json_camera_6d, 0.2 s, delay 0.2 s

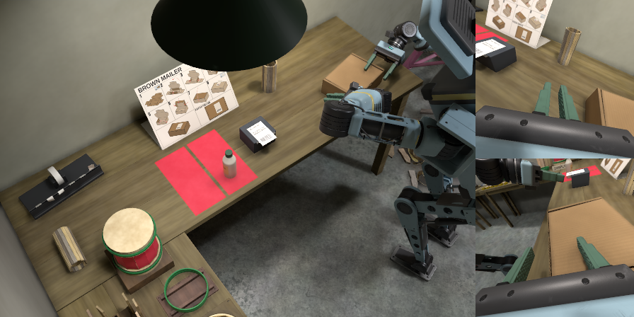R 554 -345 2026, -58 81 -7, -76 -51 42, 78. L 342 -226 1903, -78 -13 61, 51 -70 50, 15. Base. Camera 1531, -3 -59 -81
{"right": {"position": [0.554, -0.345, 2.026], "rotation": [-0.304, -0.290, -0.907, -0.756, -0.507, 0.415], "gripper": 0.078}, "left": {"position": [0.342, -0.226, 1.903], "rotation": [-0.362, -0.703, -0.612, 0.513, -0.699, 0.499], "gripper": 0.015}, "base": [0.000, 0.000, 0.000]}

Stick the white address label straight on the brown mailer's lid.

{"right": {"position": [0.548, -0.372, 2.001], "rotation": [-0.364, -0.208, -0.908, -0.754, -0.506, 0.419], "gripper": 0.037}, "left": {"position": [0.308, -0.202, 1.883], "rotation": [-0.138, -0.848, -0.512, 0.600, -0.483, 0.638], "gripper": 0.030}, "base": [0.000, 0.000, 0.000]}
